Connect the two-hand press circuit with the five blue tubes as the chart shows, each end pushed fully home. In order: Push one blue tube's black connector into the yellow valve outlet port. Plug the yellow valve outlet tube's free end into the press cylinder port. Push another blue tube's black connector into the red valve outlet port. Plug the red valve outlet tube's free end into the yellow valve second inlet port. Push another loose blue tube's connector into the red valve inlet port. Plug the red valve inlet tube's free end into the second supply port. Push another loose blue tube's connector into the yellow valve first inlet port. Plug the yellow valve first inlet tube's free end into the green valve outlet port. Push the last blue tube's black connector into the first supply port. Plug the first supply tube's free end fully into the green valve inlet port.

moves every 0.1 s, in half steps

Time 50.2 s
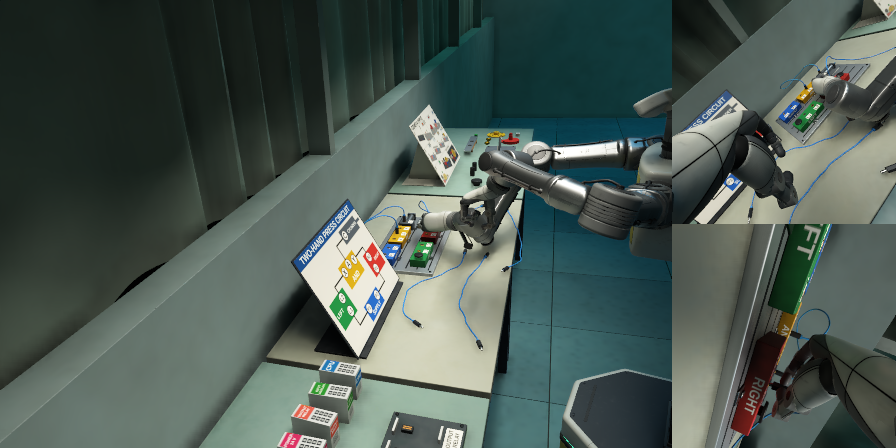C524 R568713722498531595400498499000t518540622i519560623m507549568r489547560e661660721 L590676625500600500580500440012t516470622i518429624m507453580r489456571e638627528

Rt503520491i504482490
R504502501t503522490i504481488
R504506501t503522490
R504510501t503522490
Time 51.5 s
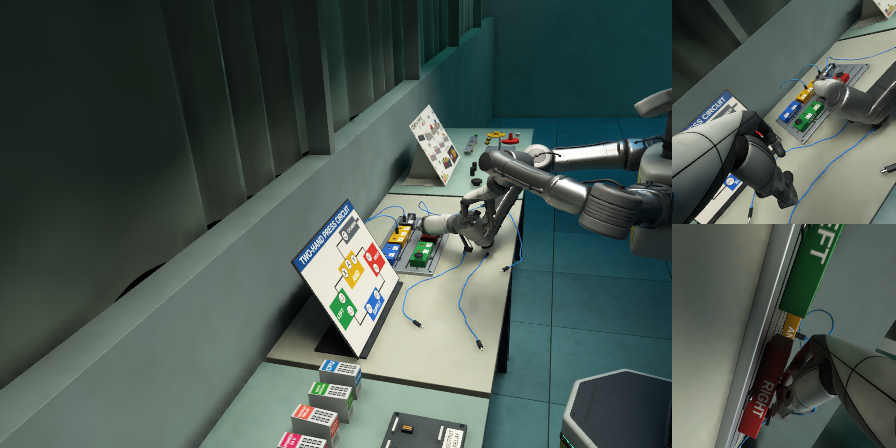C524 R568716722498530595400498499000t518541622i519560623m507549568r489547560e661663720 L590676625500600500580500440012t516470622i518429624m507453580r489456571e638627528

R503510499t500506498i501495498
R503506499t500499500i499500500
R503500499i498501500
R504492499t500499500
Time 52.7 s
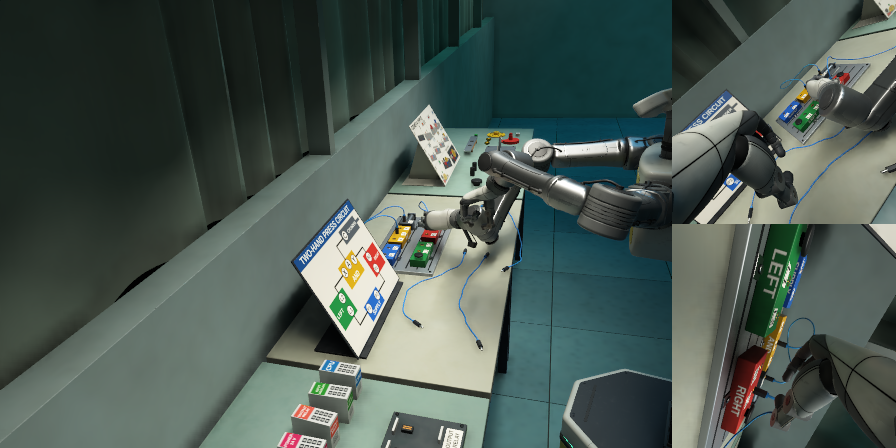C524 R570706710498533594400498498012t516531623i518570624m507547579r489544570e659656716 L589676625500600500580500440012t516470622i518429624m507453580r489456571e638627528

R547432455475500500500r500499502
R569426464463500498500m499500501e518434559
R585420472454500499500
R591422476452502499500m500500501
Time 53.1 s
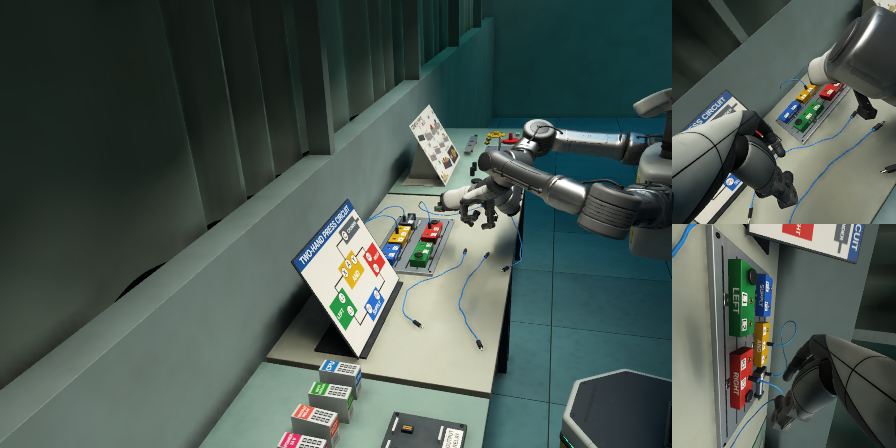C524 R585691701497559581400498497013t516530623i518571624m506547580r489543571e663643728 L590676625500600500580500439012t516470622i518429624m507453580r489456571e638627528

R576436481458502499500
R556454485469502498500
R530476493484502499500
R511492499
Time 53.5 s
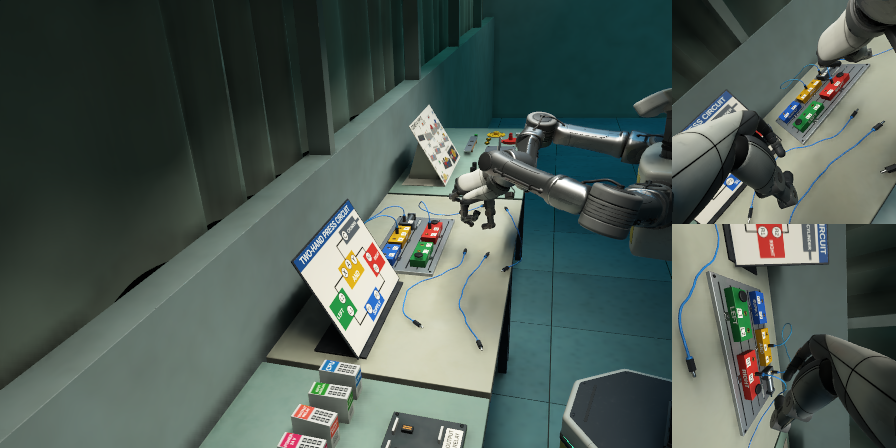C524 R594683698497573569400497498013t516530623i518571624m507547580r489543571e669639739 L590676625500600500580500440012t516470622i518429624m507453580r489456571e638627527

hold
hold
B499499500
B495492500
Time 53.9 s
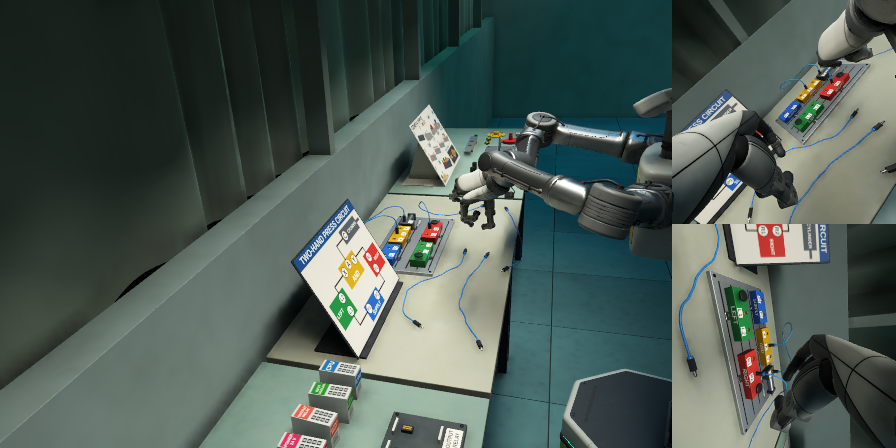C524 R595683698498573568400498498013t516530623i518571624m507547580r489543571e669639739 L590676625500600500580500439012t516470622i518429624m507453580r489456571e638627528

B486480500
B478468500
B475464499
B478467499
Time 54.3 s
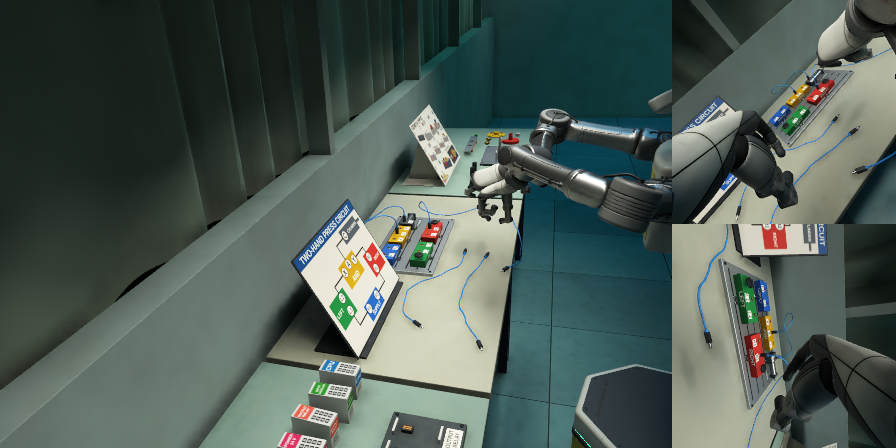C524 R611682706497573568400497499013t516530623i518571624m507547580r489543571e682638746 L606675633499600500579501439012t516470622i518429624m507453580r489456571e651627534

B484477499
hold
R490504492501500498500
hold
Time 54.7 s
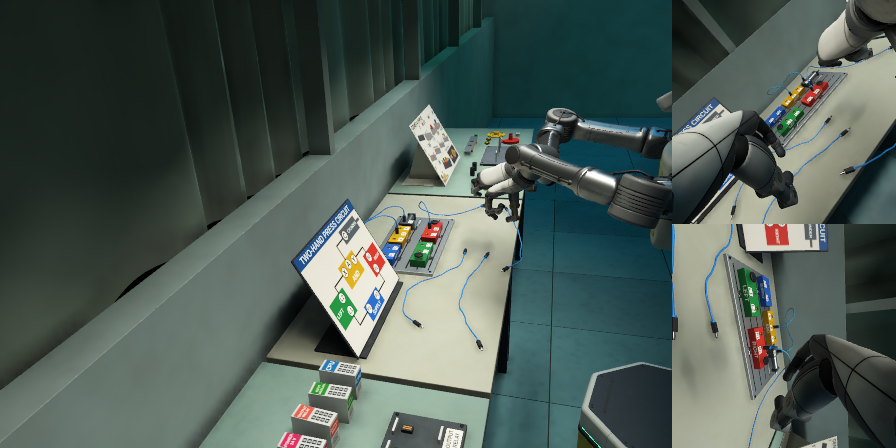C524 R613684707498573568400499499013t516530623i518571624m507547580r489543571e688639748 L608676634500600500580500439012t516470622i518429624m507453580r489456571e658627537

hold
hold
hold
hold
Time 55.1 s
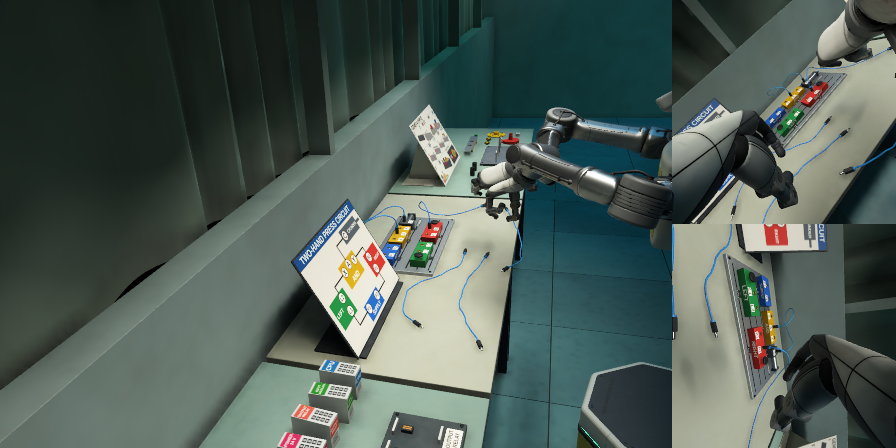C524 R615683708498573568400498499013t516530623i518571624m507547580r489543571e689638749 L610675635500600500579500439012t516470622i518429624m507453580r489456571e658627537

hold
hold
hold
B500501498
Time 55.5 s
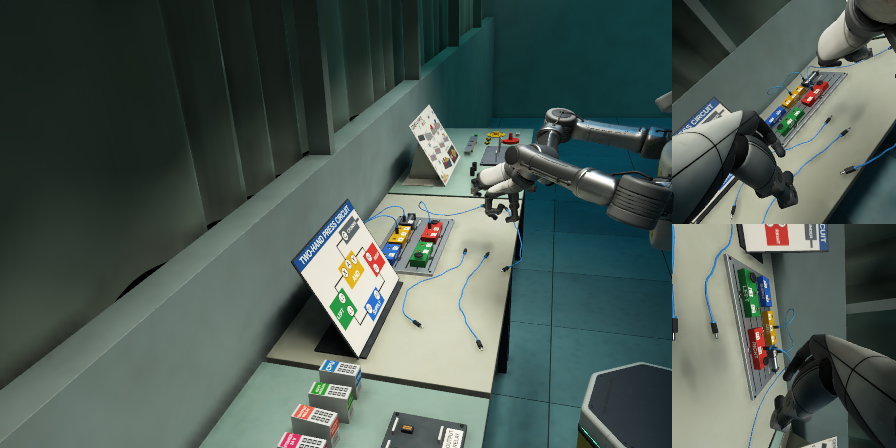C524 R614683707498573568400498499013t516530623i518571624m507547580r489543571e688639748 L609676634500600500579500439012t516470622i518429624m507453580r489456571e658627537

B498506487
B495514470
B493521454
B493524447
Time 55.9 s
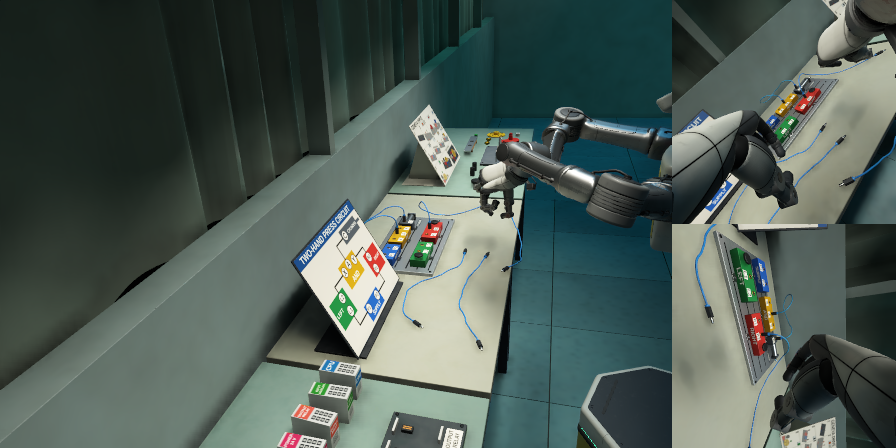C524 R620683716505573568400498509013t516530623i518571624m507547580r489543571e696638748 L607676644500600500573500431012t516470622i518429624m507453580r489456571e648627540

B493524448
B494519459
B496511476
hold
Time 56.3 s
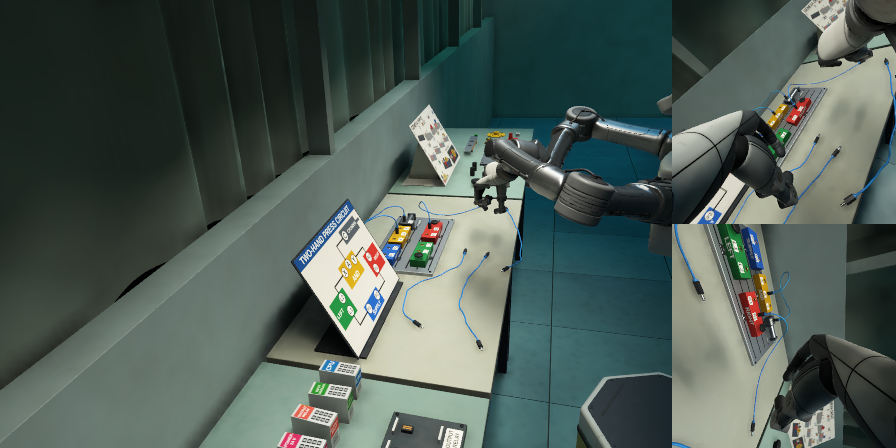C524 R626683723512573567402498520013t516530623i518571624m507547580r489543571e707639748 L606676653500600500565500424012t516470622i518429624m507453580r489456571e633627547

hold
hold
hold
hold
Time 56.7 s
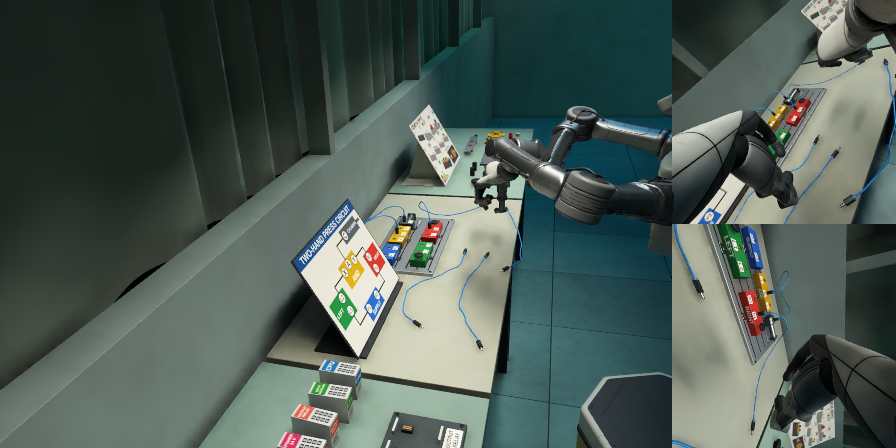C524 R626683723512573567402498519013t516530623i518571624m507547580r489543571e707639748 L606676653500600500565500424012t516470622i518429624m507453580r489456571e633627547

hold
hold
hold
R520494515493498502500 L494496500504490495500
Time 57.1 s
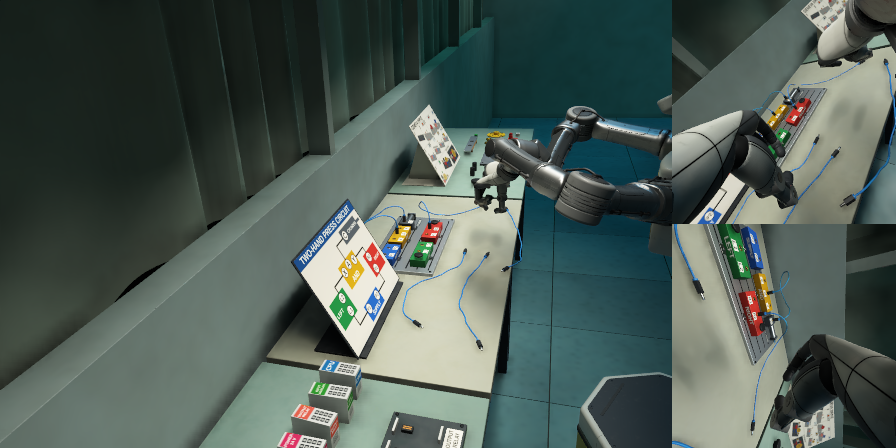C524 R626683723512573567402498519013t516530623i518571624m507547580r489543571e707638748 L606676653500600500565500424012t516470622i518429624m507453580r489456571e633627547

R540490532484496503500 L482492498510480491500
R562490555475494504500 L470490496515470486500
R578490568472494503500 L461488495520460484500
R586494575472494503500e614514593 L460486495524456485500
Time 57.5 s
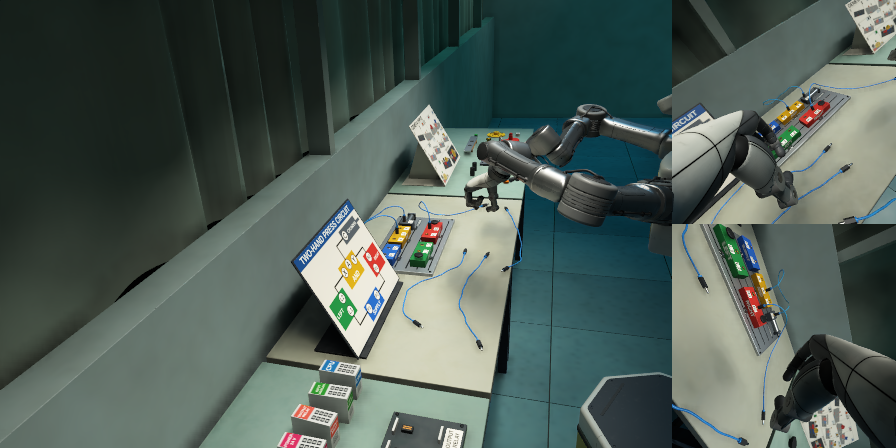C524 R640682735506585553401498515013t516530623i518571624m507547580r489543571e722641765 L598674653510598515583500444012t516470622i518429624m507453580r489456571e634627546

R588498578473494504500e624514584 L456488492526454486500
R590500577474494502500 L457488490527454488500
R590502579475494500500 L458488492528454491500
R590506579477496501500 L460488493530454493500
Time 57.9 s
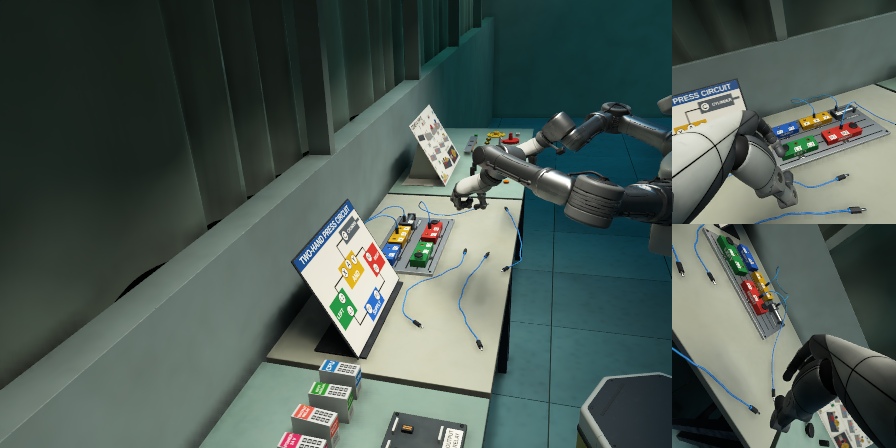C524 R658683752502593536401499510013t516530623i518571624m507547580r489543571e751645781 L588671652510591540597500476012t516470622i518429624m507453580r489456571e636627543

R590510579477496501500 L460490493529454495500
R590512579477496501500e640508524 L460490493530454499500
R590512579475494500500e638502510 L464488494529456501500
R586516577472494501500e629500499 L472490495523464501500
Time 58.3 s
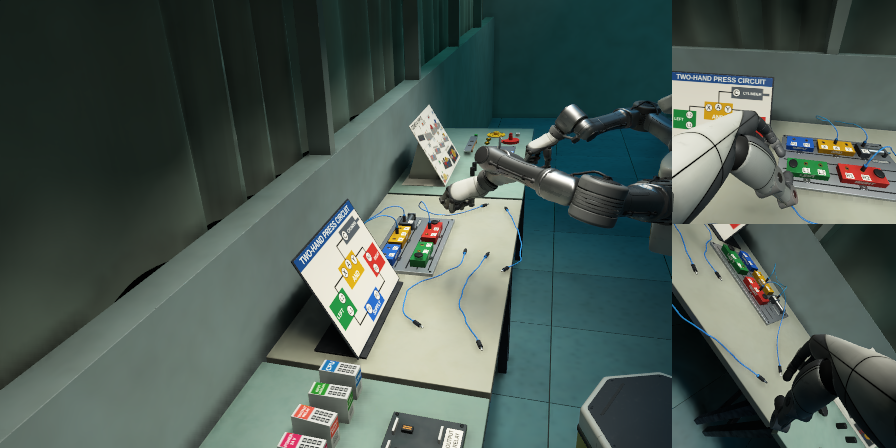C524 R678686768500598518400499506013t516530623i518571624m507547580r489543571e782647787 L579669651495580560600500509012t516470622i518429624m507453580r489456571e638627542

R581520574470494501500e615496490 L480494497516474503500
R564518562473494499500e584492488 L490496499509486503500
R545514542479496499500
R525506521489498501500
